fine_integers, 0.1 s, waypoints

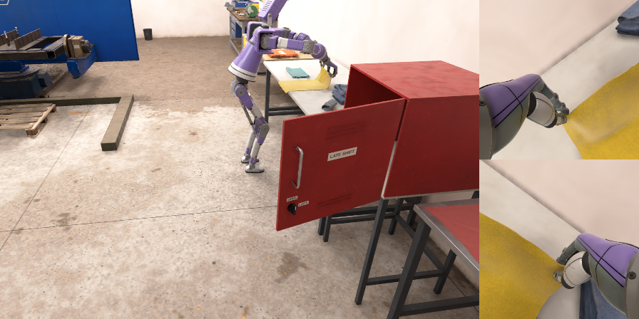R 639 -120 914, 3 1 -100, 100 0 3, 0, tips 16 44 122, 22 59 125, 5 58 125, -12 54 122. L 650 119 934, 3 0 -100, -100 0 -3, 0, tips 15 -39 125, 26 -48 125, 4 -49 126, -13 -47 122. Base. Camera -557 -2867 1742, 13 86 -50, 99 -15 0
63883,-12027,91387,22132,22087,386,0,1567,4437,12186,2155,5862,12490,453,5780,12462,-1247,5370,12164,64996,11937,93379,-22066,22096,-336,0,1537,-3871,12509,2621,-4817,12505,395,-4854,12604,-1294,-4716,12202,0,0,0

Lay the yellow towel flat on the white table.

61738,-12554,91992,22313,22277,-43,0,1733,5819,11584,2047,4872,12158,469,5283,12235,-1248,5457,12166,61925,11503,93796,-21836,21866,-777,0,1783,-6311,11511,1966,-3578,12001,463,-4132,12216,-1294,-4711,12203,-64,4,0
